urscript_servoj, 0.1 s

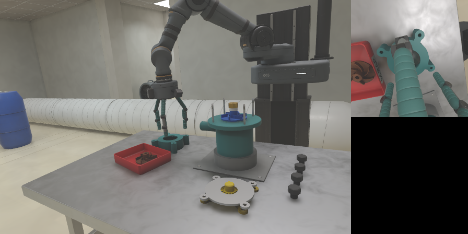R joints 19 28 50 100 -10 36 14, 468 -334 833, -1 1 -100, -94 -33 1, 113. Torso joints 777. Camera 1204 192 1104, -81 -54 -23, -54 84 -9
servoj([0.3292, 0.4963, 0.8686, 1.7534, -0.1660, 0.6220, 0.2500])
rq_move(30)
set_torso([0.777])

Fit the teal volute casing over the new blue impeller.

servoj([0.3566, 0.4719, 0.9013, 1.7454, -0.1545, 0.5843, 0.1003])
